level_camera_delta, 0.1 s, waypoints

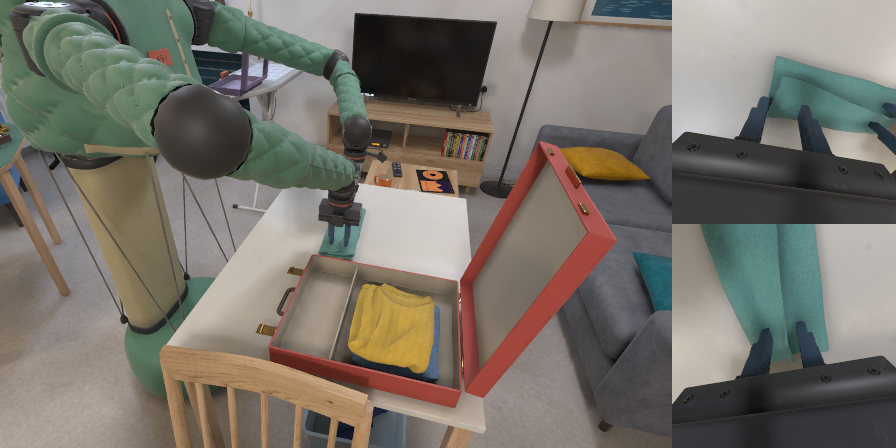R 30 640 849, 0 100 0, 98 0 -20, 31. L 70 603 1036, -2 99 -12, -17 -13 -98, 38. Base. Camera 668, 2 57 82, 100 -3 0

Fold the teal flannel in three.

R500503500500500500496 L500499499 B500500500
